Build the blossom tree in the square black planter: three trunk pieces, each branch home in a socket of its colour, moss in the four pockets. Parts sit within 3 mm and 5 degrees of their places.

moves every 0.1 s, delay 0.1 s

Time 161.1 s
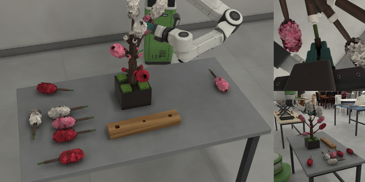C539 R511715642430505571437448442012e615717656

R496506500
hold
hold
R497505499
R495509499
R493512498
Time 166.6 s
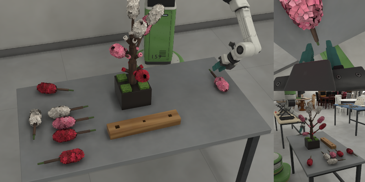C539 R614806679456581538411466469032e627708721

R497510502
R494521504e493518501
R493526505e489525503
R494524505500500500475e489522503
R495519505
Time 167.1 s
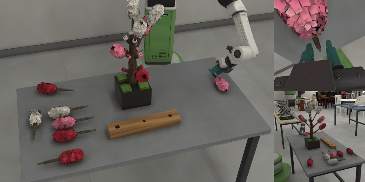C539 R612814680455581538411466469032e624714721

R496514503
R498508501
R499503500
hold
hold
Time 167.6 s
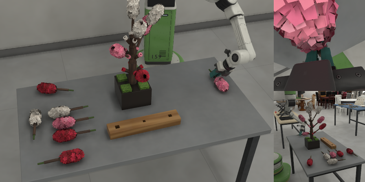C539 R611819681455581538411466469012e622719721

hold
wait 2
R500490500
R500479500499500500500
R498467498497501502500
R494460495494502505500
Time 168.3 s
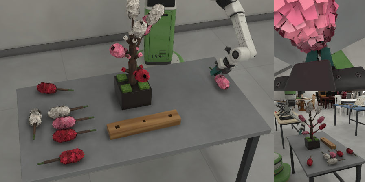C539 R611814681456582537411465470012e623717723

R490459491489503507500e501481520
R486461489486503510500
R483462485484503511500
R480461482484503512500
R477460479484504511500
